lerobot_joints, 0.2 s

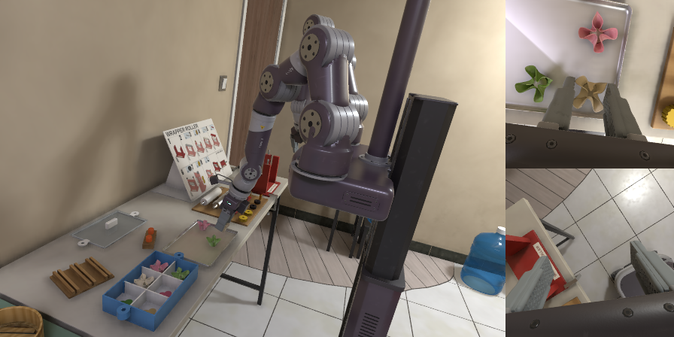R joints 36 31 6 146 68 -28 -174, 208 -418 231, -16 -42 -89, -94 35 1, 94. L joints -34 18 92 60 59 -11 155, 349 40 51, 31 0 -95, 1 -100 1, 37. Torso joints 860. Base. Camera -31 905 575, 31 -89 -32, -92 -37 13
{"right_j1.pos": 36.4, "right_j2.pos": 31.3, "right_j3.pos": 6.3, "right_j4.pos": 145.7, "right_j5.pos": 68.2, "right_j6.pos": -27.8, "right_j7.pos": -173.6, "right_grip.pos": 100, "left_j1.pos": -33.7, "left_j2.pos": 18.2, "left_j3.pos": 92.4, "left_j4.pos": 60.1, "left_j5.pos": 58.9, "left_j6.pos": -11.3, "left_j7.pos": 154.7, "left_grip.pos": 39, "t1.pos": 859.6, "forward.pos": 0.0, "left.pos": 0.0, "turn_left.pos": 0.0}

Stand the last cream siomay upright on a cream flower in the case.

{"right_j1.pos": 36.3, "right_j2.pos": 31.3, "right_j3.pos": 6.2, "right_j4.pos": 145.8, "right_j5.pos": 68.3, "right_j6.pos": -27.8, "right_j7.pos": -173.6, "right_grip.pos": 100, "left_j1.pos": -30.4, "left_j2.pos": 11.2, "left_j3.pos": 89.9, "left_j4.pos": 68.9, "left_j5.pos": 59.6, "left_j6.pos": -10.3, "left_j7.pos": 151.9, "left_grip.pos": 36, "t1.pos": 859.6, "forward.pos": 0.0, "left.pos": 0.0, "turn_left.pos": 0.0}
